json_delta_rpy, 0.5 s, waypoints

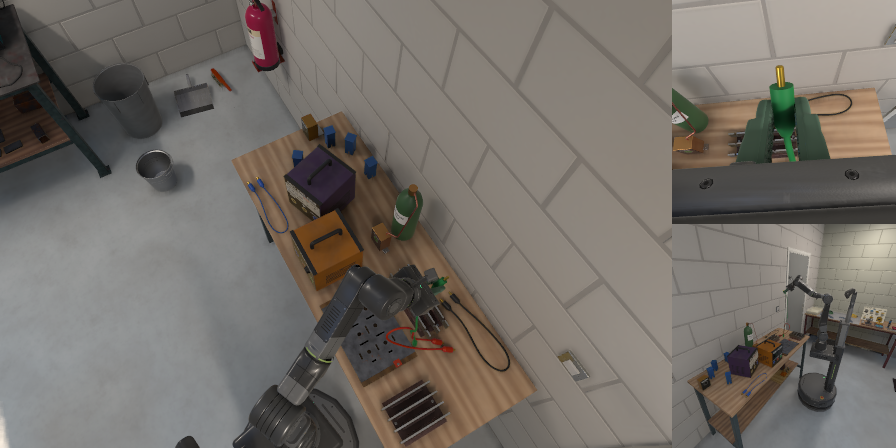R 570 -21 666, 74 -17 -66, -23 -97 0, 16. Base. Camera 142 -161 1793, 28 35 -90, 76 -65 -2

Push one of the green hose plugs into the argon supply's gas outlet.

{"arm": {"position": {"x": -0.4, "y": 6.1, "z": 13.4}, "rotation": {"roll": -0.5, "pitch": -1.0, "yaw": 1.0}, "grip": 0.00}, "base": {"forward": -0.1, "left": 0.2, "turn_left": 0.0}}
